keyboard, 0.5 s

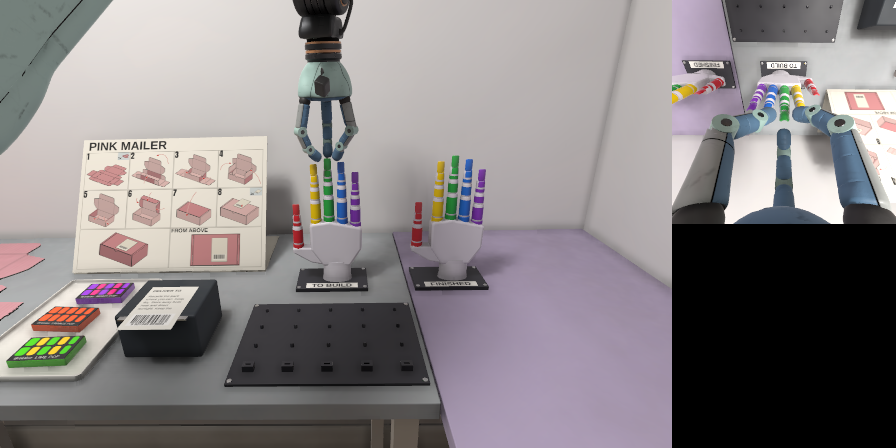R -19 136 710, 0 100 1, -86 0 51, 23, tips 0 -19 147, 17 10 147, -17 10 146. Base. Camera 400, -1 36 93, 100 3 0

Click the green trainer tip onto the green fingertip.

> a1 r25 s6 e1 x1
